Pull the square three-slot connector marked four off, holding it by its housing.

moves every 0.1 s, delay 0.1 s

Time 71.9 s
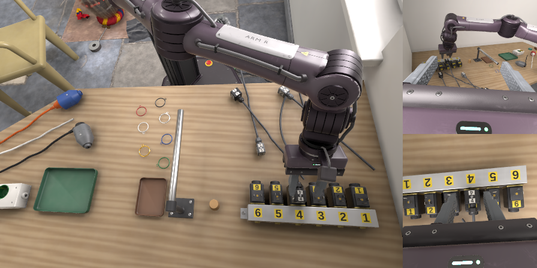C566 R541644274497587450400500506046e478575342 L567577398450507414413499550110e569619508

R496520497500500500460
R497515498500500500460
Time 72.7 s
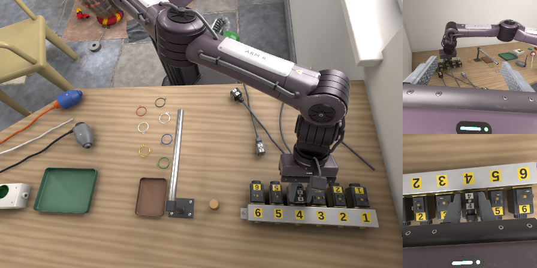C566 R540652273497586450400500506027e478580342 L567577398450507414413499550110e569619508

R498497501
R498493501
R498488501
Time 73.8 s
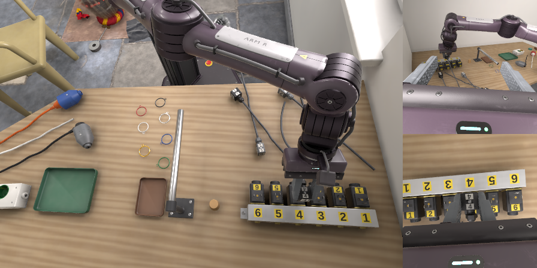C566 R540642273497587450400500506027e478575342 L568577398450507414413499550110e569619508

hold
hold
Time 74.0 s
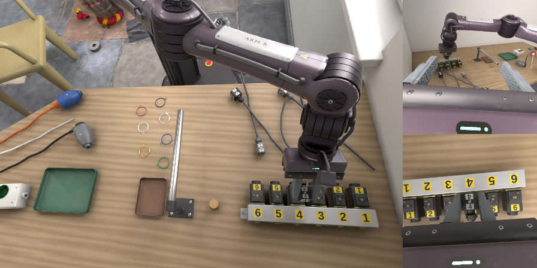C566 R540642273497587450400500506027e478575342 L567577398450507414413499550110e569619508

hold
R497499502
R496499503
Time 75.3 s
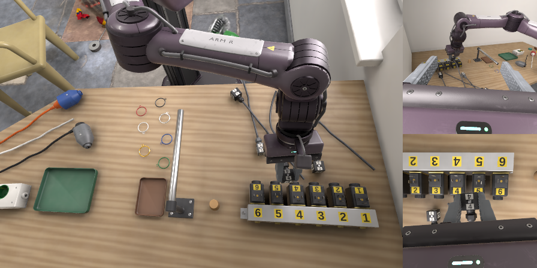C566 R532643286502590457400500495027e460569333 L567577398450507414413499550110e569619508

R499534512501500500500e506510500
R499536504
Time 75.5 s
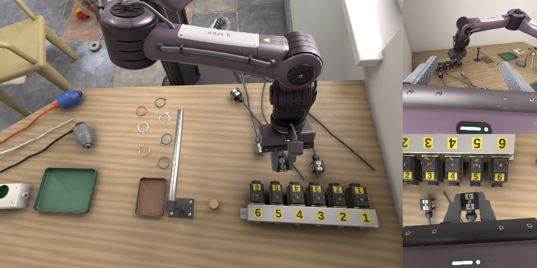C566 R531648292502590457400500495027e459569333 L567577398450507414413499550110e569619508

R499530501
R498521501
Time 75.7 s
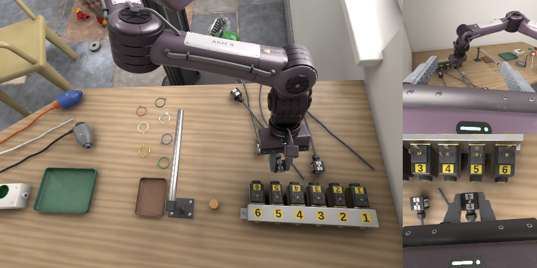C566 R531657293502590457400500495027e460572333 L568577398450507414413499550110e569619508

R498513501
R499509501
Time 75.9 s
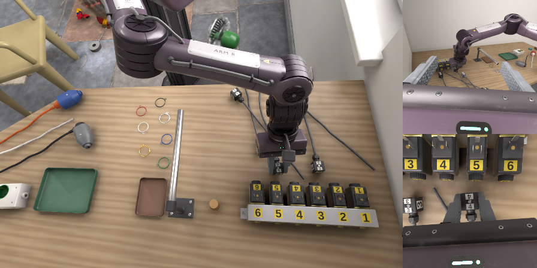C566 R531662293502591458400500495027e461574333 L567577398450507414413499550110e569619507

R499508501
R499505501
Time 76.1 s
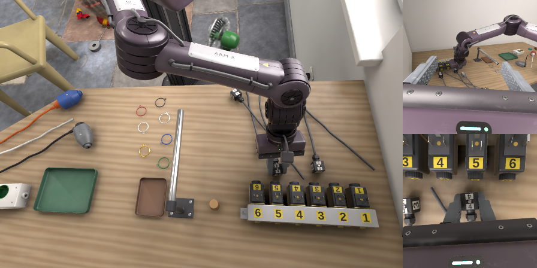C566 R531665293502590458400500495027e461575333 L567577398450507414413499550110e569619508

R499501500
hold
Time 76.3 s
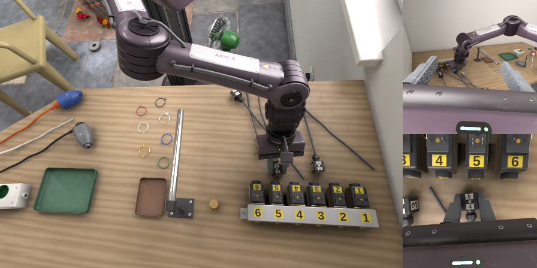C566 R531665293502590457400500495027e461576333 L567577398450507414413499550110e569619508

hold
R499501500500500500521
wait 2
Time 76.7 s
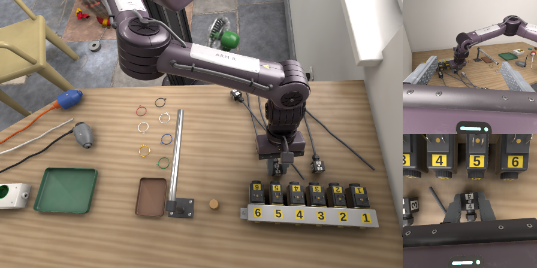C566 R531665293502591458400500495027e462576333 L567577398450507414413499550110e569619508

hold
hold
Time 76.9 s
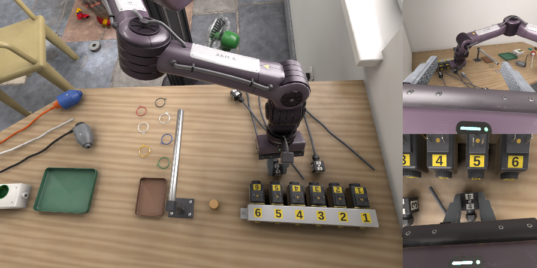C566 R531666293502591458400500495034e462576333 L567577398450507414413499550110e569619508

hold
hold
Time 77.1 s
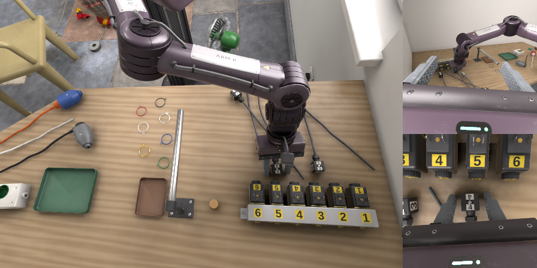C566 R531666293502591458400500495048e462576333 L567577398450507414413499550110e569619508

hold
R499495502
R499488503
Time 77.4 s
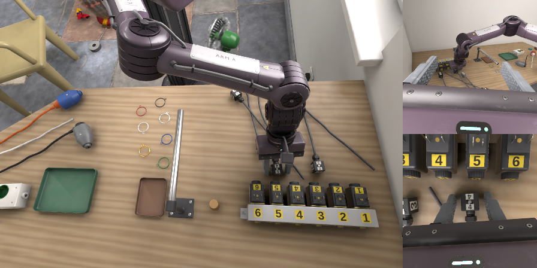C566 R531666293502590457400500495048e462576333 L567577398450507414413499550110e569619508

R500479505501499498500
R501472507502498494500
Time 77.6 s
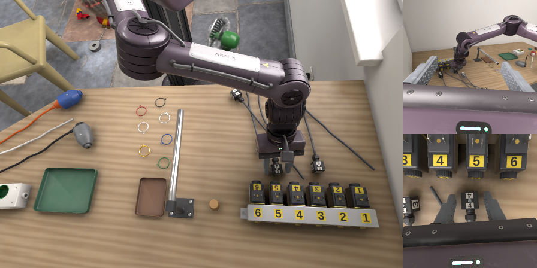C566 R531664293502590457400500495048e461575333 L567577398450507414413499550110e569619508

R501468509503496491500
R502464510504494488500
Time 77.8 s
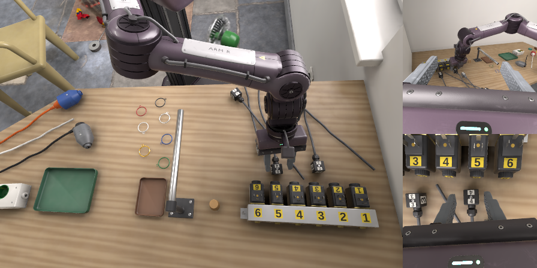C566 R532656295508591460400506493048e453571331 L568577398450507414413499550110e569619508

R502467508504494488500e469490496
R501475506503496490500e478493498
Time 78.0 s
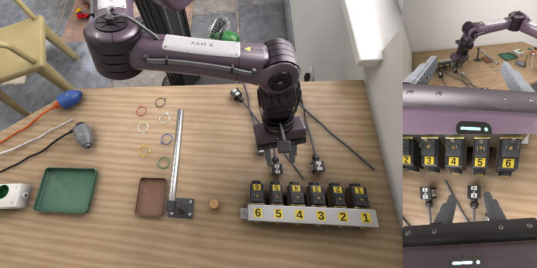C566 R532648297519591463402516488048e445569329 L567577398450507414413499550110e569619508

R501485504502497494500
R501494502
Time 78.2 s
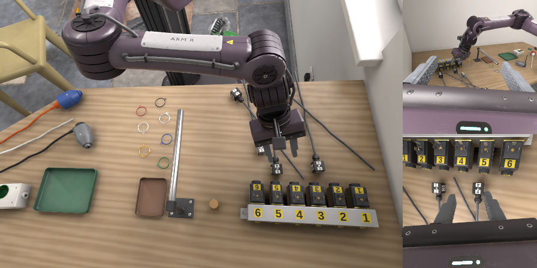C566 R532644298524591465403521487048e443568329 L567577398450507414413499550110e569619508

hold
hold
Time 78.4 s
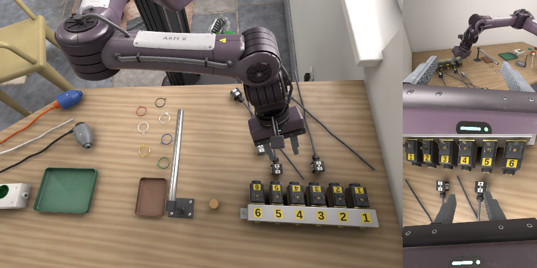C566 R533643299527590467404523485048e441568329 L567577398450507414413499550110e569619508

hold
hold
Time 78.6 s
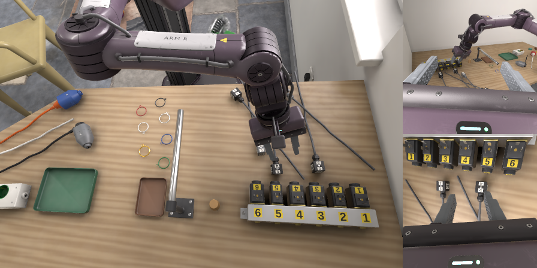C566 R533643299527590467404523485048e442568329 L567577398450507414413499550110e569619508

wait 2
R500499500
hold
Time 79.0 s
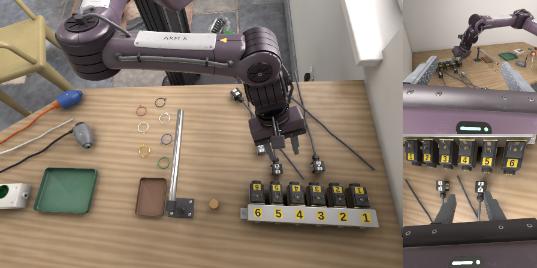C566 R533643299526590467404523485048e442568329 L567577398450507414413499550110e569619508

hold
hold
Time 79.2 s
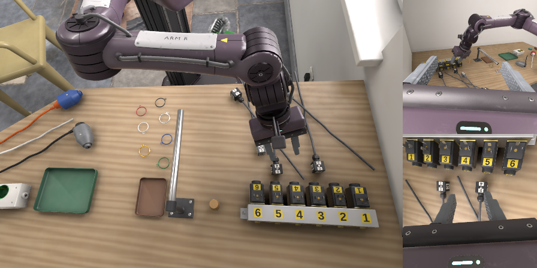C566 R533643299526590467404523485048e442568329 L567577398450507414413499550110e569619508

hold
hold
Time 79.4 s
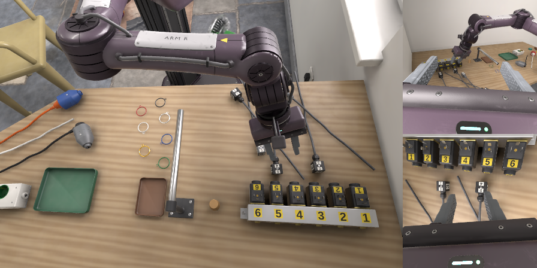C566 R533643299526590467404523485048e442568329 L567577398450507414413499550110e569619508

hold
hold
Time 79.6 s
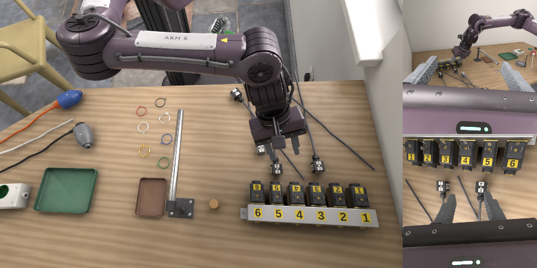C566 R533643299526590467404523485048e442568329 L567577398450507414413499550110e569619508

hold
hold
